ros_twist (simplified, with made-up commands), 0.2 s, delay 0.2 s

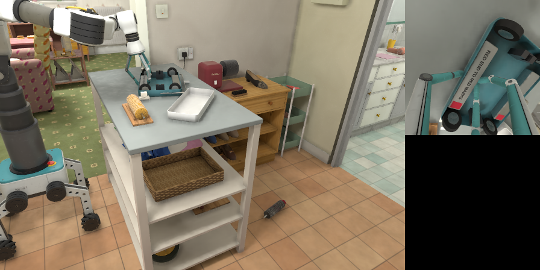R 594 -165 803, 16 -7 -98, 92 -34 18, 32, tips 0 -31 198, 7 17 195, -7 17 195. Base. Camera 221 -1461 1245, 42 77 -49, 88 -47 2

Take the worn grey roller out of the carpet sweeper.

twist: {linear: {x: -0.001, y: 0.099, z: -0.003}, angular: {x: 0.00, y: -0.02, z: -0.24}}
gripper: {position: 0.020}
thumb: {thumb_x: 0.000, thumb_y: 0.000, thumb_z: 0.000}
index: {index_x: 0.000, index_y: 0.000, index_z: 0.000}
middle: {middle_x: 0.000, middle_y: 0.000, middle_z: 0.000}
cmd_vel: {linear: {x: 0.000, y: -0.002}, angular: {z: 0.00}}
